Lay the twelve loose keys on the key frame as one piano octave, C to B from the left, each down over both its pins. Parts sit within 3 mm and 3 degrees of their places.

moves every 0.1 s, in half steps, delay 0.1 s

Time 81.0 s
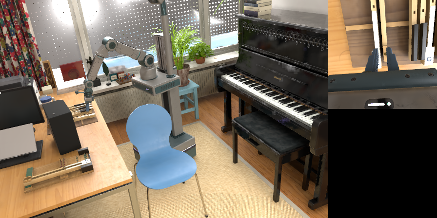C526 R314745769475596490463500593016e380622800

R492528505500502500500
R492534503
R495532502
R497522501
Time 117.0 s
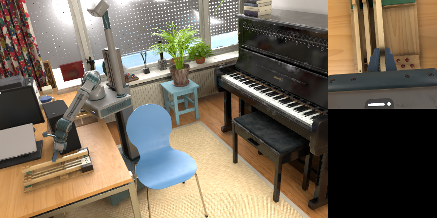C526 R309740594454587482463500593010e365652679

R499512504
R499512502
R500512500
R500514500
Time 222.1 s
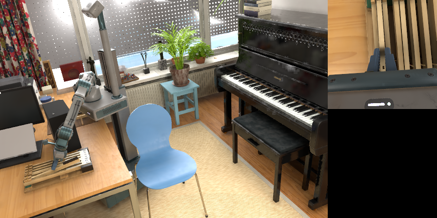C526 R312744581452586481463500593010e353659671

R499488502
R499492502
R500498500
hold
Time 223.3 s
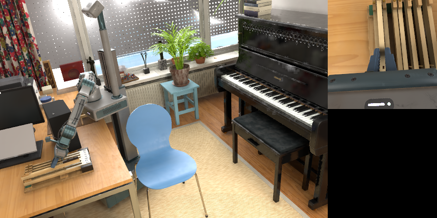C526 R312741581444580478463500593010e359658673

R500500500
hold
hold
hold
R499506502
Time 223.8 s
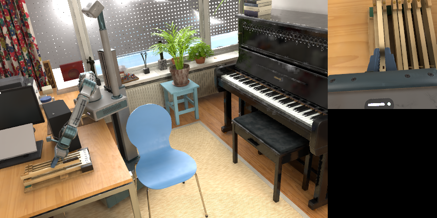C526 R312741581442578477463500593010e360659673

R499512502
R500514500
R500512500
R500512500
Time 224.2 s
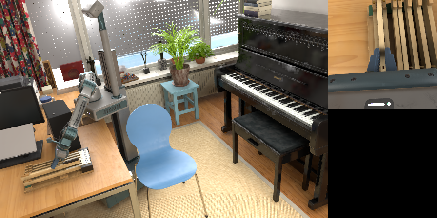C526 R312742581442578477463500593010e360660673

R500514500
R500514500
R502516501
R502518501
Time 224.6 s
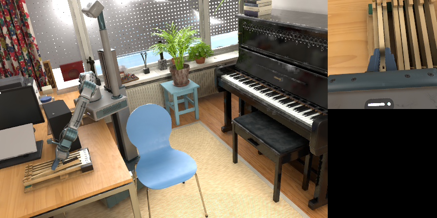C526 R312744581442578477463500593010e360661673

R502520501
R500502500
hold
hold
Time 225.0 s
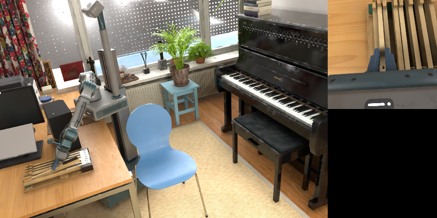C526 R312744580442578477463500593010e360661673

hold
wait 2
R501496503
R501492503
R500488500
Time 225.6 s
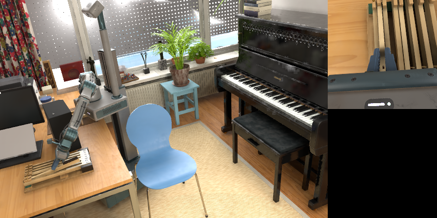C526 R312744581442578477463500593010e360661673

R500488500
R500492500
hold
hold
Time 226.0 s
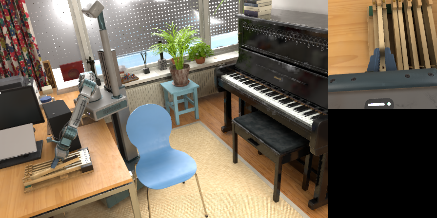C526 R312742581442578477463500593010e360659673

R500502500499500504500
R502500501497500507500
R506498502495500513500
R505498504494500515500
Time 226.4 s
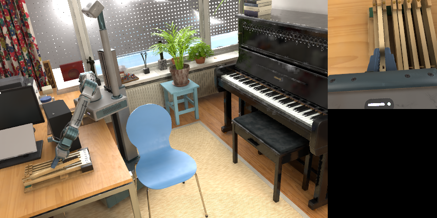C526 R312742581440577476463500593010e361660673

R505500504495502513500
R504500501496502509500
R502500501498500506500
hold
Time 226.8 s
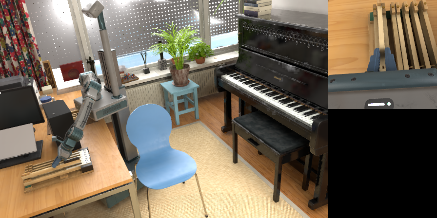C526 R313741581433570474464499593010e367663675

hold
hold
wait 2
R498506499
R498512499
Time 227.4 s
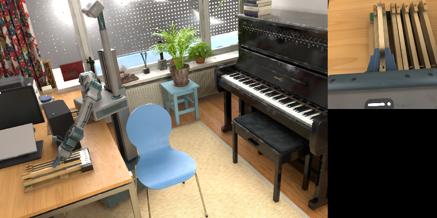C526 R313741581433569474463499593010e368663675

R500514500
R500512500498500499500
R500512500
R500514500
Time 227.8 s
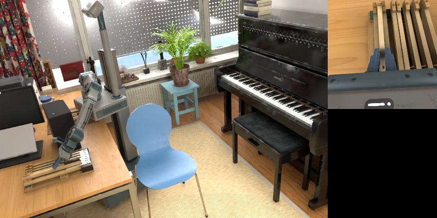C526 R313743581433569474464500593010e367665675

R500514500
R500512500
R499512502
R499512502
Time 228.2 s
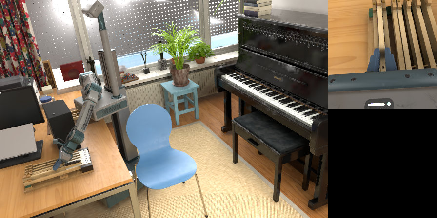C526 R313746581433569473464500593010e367666674

R500512500
R500512500
R500510500
R500506500
